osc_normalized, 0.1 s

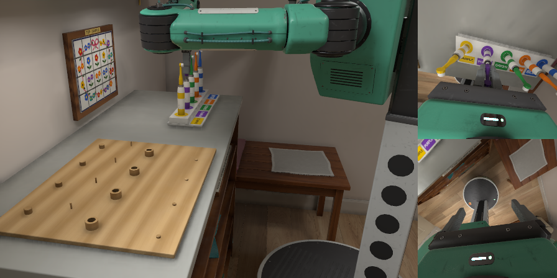R 302 -158 336, 0 0 -100, 0 -100 0, 110. L 587 111 169, 0 0 -100, 42 -91 0, 12. Base. Camera -154 1152 426, 49 -79 -38, -85 -53 2

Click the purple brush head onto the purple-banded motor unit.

[-0.002, 0.001, 0.001, 0.000, 0.000, 0.000, -1.00, 0.000, 0.001, -0.018, 0.000, 0.000, 0.000, 1.00, 0.000, 0.000, 0.000]
